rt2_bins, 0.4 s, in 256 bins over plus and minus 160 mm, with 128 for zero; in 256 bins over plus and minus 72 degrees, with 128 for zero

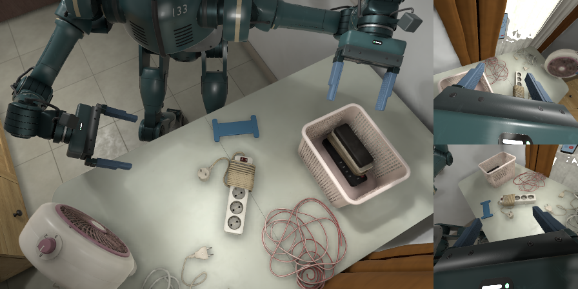R 481 -16 278, -7 85 -52, 100 8 0, 110. L 405 461 395, 84 -14 -52, -11 -99 9, 88. Camera 746 217 911, -40 -4 -92, -8 100 -1

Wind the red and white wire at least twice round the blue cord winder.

0 128 128 128 128 128 128 0 186 111 98 132 139 123 184
